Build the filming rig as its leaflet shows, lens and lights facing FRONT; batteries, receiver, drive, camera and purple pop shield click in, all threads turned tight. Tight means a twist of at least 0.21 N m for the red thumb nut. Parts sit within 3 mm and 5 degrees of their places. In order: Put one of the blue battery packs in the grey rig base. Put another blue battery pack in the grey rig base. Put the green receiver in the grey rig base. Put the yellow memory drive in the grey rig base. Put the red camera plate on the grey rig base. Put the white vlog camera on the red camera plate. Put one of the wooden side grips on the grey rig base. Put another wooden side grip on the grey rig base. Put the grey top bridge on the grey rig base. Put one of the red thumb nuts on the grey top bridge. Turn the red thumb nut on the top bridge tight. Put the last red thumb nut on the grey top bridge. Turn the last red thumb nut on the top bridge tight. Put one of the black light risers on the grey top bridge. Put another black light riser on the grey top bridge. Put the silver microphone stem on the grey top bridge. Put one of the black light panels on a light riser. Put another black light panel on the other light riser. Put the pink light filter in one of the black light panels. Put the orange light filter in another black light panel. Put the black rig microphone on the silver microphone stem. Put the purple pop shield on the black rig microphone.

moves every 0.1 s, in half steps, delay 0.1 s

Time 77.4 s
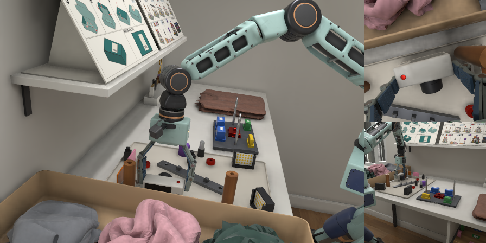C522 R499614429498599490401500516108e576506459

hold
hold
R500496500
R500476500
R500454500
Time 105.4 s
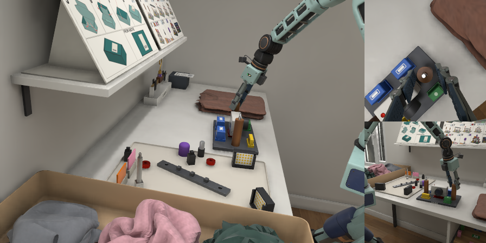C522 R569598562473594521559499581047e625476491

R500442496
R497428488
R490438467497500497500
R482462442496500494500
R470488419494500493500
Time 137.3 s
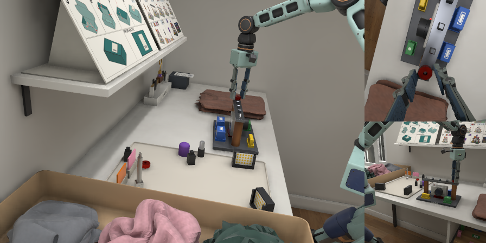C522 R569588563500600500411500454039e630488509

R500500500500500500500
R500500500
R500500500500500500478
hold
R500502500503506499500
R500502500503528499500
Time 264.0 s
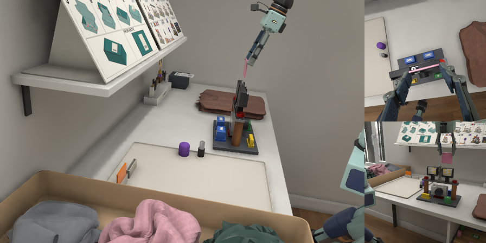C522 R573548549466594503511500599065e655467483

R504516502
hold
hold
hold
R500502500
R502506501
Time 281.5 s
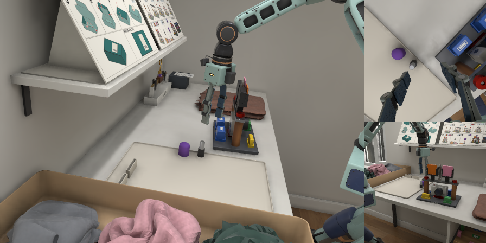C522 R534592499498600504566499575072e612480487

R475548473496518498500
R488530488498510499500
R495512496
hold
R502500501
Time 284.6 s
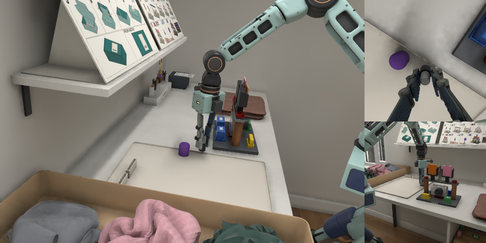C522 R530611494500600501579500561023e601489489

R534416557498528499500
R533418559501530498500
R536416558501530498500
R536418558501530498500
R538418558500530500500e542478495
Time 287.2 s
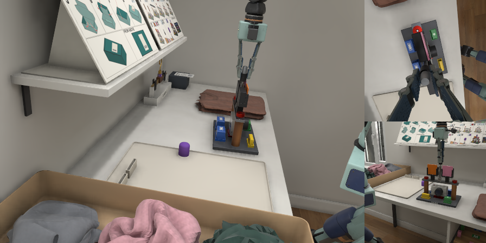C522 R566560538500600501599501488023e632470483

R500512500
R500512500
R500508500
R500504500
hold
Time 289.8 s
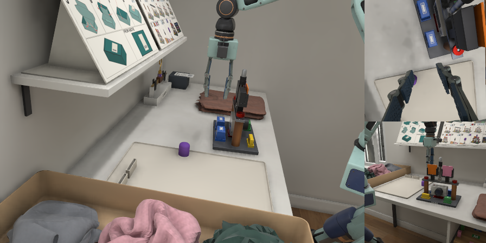C522 R537574512500600501599500487053e615477483

R442566454500496500500
R441568452
R444568453e448544503
R448570455499498502500
R455566463
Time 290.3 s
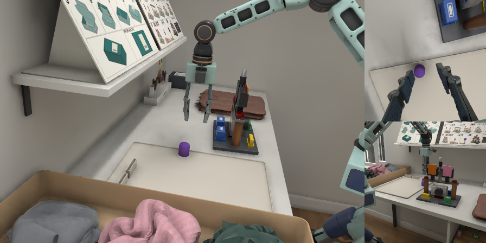C522 R520593499501600501599499489053e599488484

R471554476
R487538490
R496518498
hold
hold
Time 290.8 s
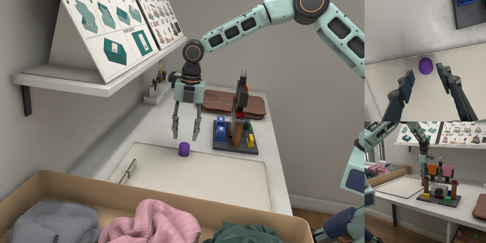C522 R513606493500600501600500490053e591496483

hold
hold
R503506499
R503516497
R503524499
R500530500
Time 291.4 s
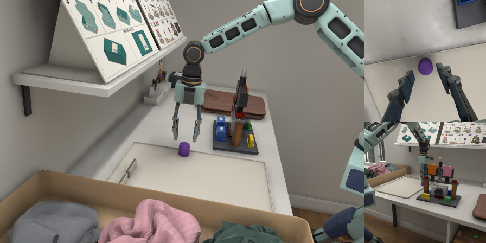C522 R514608493500600501600500490053e591496483

R500532500
R500532500
R500530500
R500524500
R500514500
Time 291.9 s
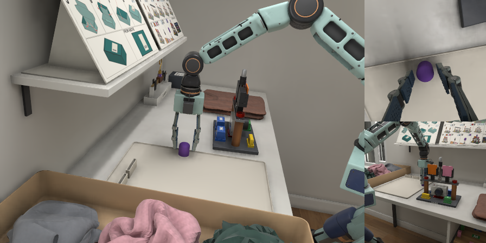C522 R514616493500600501600500490053e588500484

hold
hold
R500500500500500500473
hold
hold
hold
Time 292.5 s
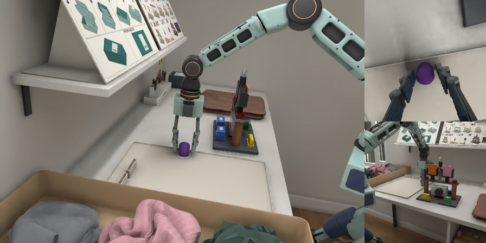C522 R514618493500600501600500490044e587501484

hold
hold
R500494500
R502474501
R506448505
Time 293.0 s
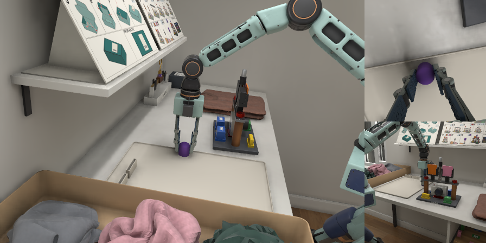C522 R514618493500600501600500490037e587501484

R520426518e537458506
R536412532e551450509
R547414543e558450508
R551416547e559452505
R553418548e558456502
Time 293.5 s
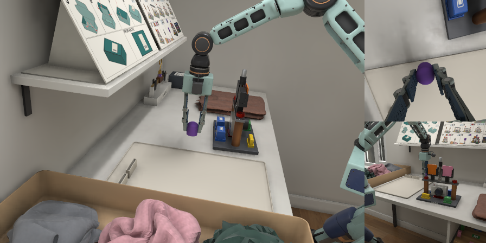C522 R521598499499600501600501490036e599489485

R555418549e557460499
R555418549501502498500e554462496
R553418548
R553418548
R555418549
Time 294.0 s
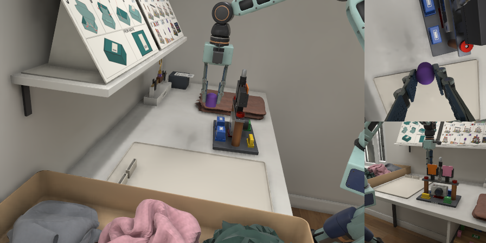C522 R536575512500600501599501489036e615477484

R555420549
R554420550
R558424552
R560430553500502500500
R563444554
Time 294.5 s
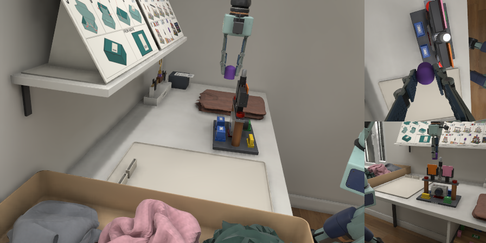C522 R552552526500600501599500489036e627471481

R564462553
R548490539
R529510524
R512514512
R503506503501502498500
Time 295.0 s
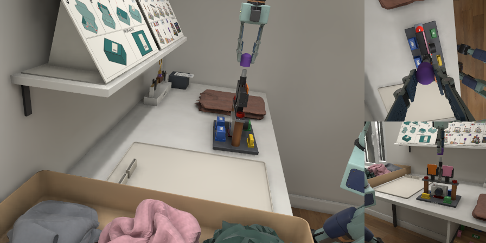C522 R566545538499600501599501489036e633469481

hold
hold
hold
R500504500
R500510500498498499500
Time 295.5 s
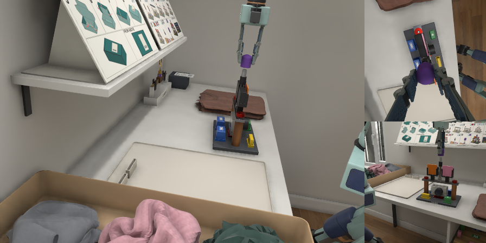C522 R566546538500600501599500488036e633469481

R500512500
R499510502
R500510500
R500510500
R500510500
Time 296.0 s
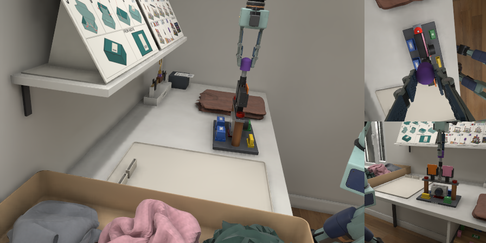C522 R566549538501600500599499489036e632469482

R500510500
R500512500
R500512500
R500510500
R500510500
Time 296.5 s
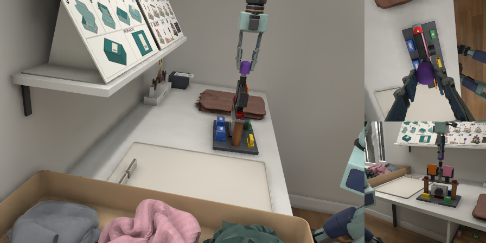C522 R566552538501600500599499489036e632469482

R500510500
R500510500
R500512500
R500512500e504502506
R500512500e506502507
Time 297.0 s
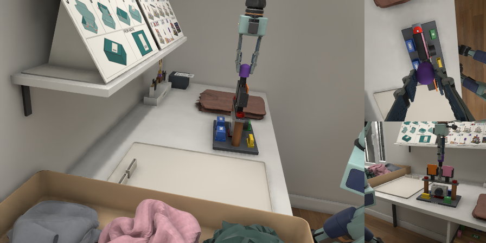C522 R566554538500600500599500489036e632470483

R500516500
R500520500
R500526500
R500530500
R497502501500500500500
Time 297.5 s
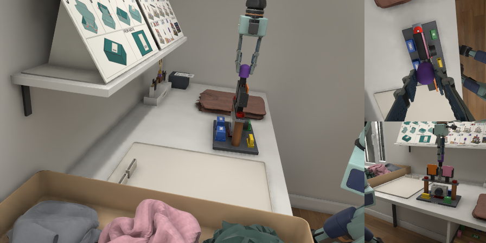C522 R566555538500600501599500489036e633470483

R499502502498500499500
hold
hold
hold
hold
hold
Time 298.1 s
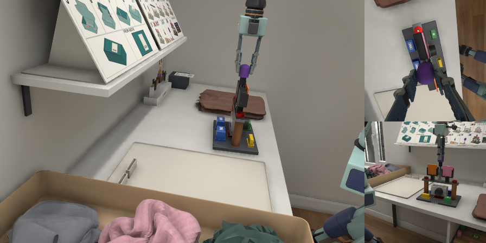C522 R566555538500600500599500489036e633470483

hold
hold
R500502500500500500517
hold
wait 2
R502486501
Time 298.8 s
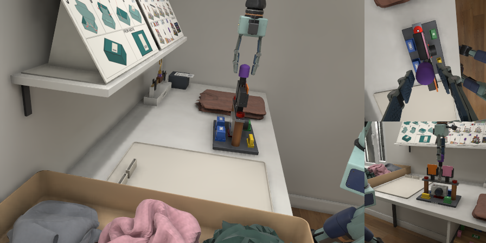C522 R566555538500600500599500489054e633470483

R500462500
R501442498
R501432494
R504444482
R506474463
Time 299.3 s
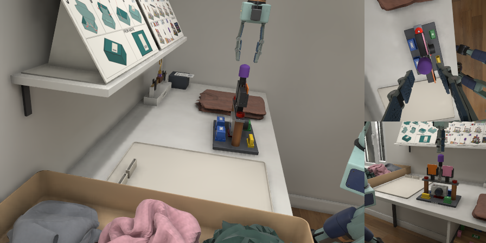C522 R566542537500600501599500489054e633469481

R508502442
R513520421
R516528404
R517526398
R516524400499500497500
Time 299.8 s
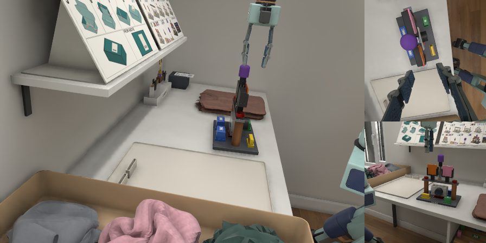C522 R570545517500600501599500489054e639463467

R518524401
R516520415
R511514437
R506508461
R503504484
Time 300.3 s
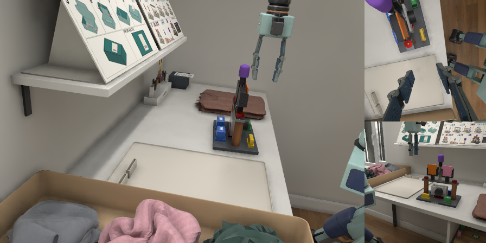C522 R573550495501600501599499489054e646460451

hold
hold
hold
hold
hold
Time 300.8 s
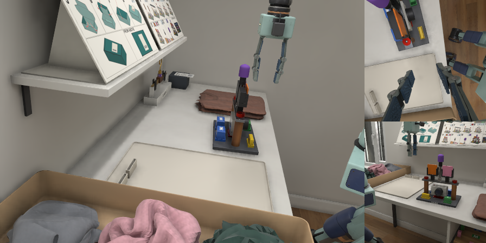C522 R574550494501600501599499489054e647460450

hold
hold
hold
hold
hold
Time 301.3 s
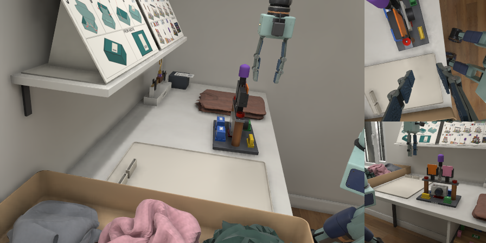C522 R574550494501600500599499489054e647460450

done
